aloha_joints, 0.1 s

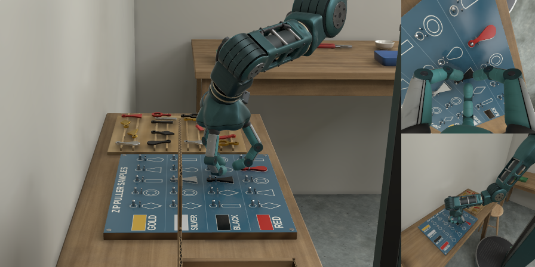R joints -49 20 67 -35 -103 -75, 362 250 832, -9 0 -100, -50 87 4, 21, tips 0 -19 137, 16 10 137, -17 10 137. Torso joints 787. Base. Camera 461 1393 1302, -4 -94 -33, -100 4 2
[-0.862, 0.352, 1.171, -0.607, -1.793, -1.315, 0.15, 0.000, -0.019, 0.137, 0.016, 0.010, 0.137, -0.017, 0.010, 0.137, 0.787, 0.000, 0.000, 0.000]

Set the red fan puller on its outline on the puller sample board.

[-0.797, 0.303, 1.291, -0.637, -1.804, -1.406, 0.15, 0.000, -0.018, 0.137, 0.016, 0.009, 0.137, -0.017, 0.009, 0.137, 0.787, 0.000, 0.000, 0.000]
